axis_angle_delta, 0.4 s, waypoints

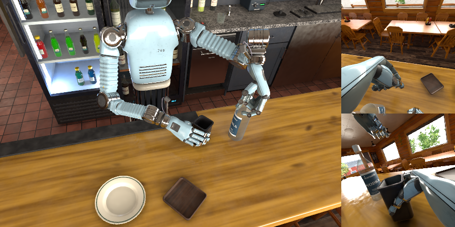R 479 153 69, -28 80 -52, 92 39 10, 71, tips 16 43 129, 25 131 127, 7 131 127, -11 133 123, -28 128 106. L 610 230 312, -10 -62 -78, -83 -37 41, 0, tips 18 -76 126, 17 -104 128, 7 -68 82, -9 -63 72, -21 -60 63. Camera 1117 -194 864, -68 21 -70, 26 96 3

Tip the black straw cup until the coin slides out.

right position: 1.7 -1.5 3.1; rotation: 0.26 0.03 0.97 0.5; gripper: 5.7; thumb: 0.0 1.9 0.0; index: -0.1 -1.8 -0.1; middle: 0.0 -1.1 -0.1; ring: 0.0 -0.6 0.0; little: 0.0 0.0 0.0
left position: -0.8 -2.5 -3.2; rotation: -0.73 0.34 0.59 13.5; gripper: 0.0; thumb: -0.2 0.1 0.0; index: 0.0 0.1 0.0; middle: 0.0 -0.1 0.0; ring: 0.0 0.0 0.1; little: 0.1 0.0 0.1
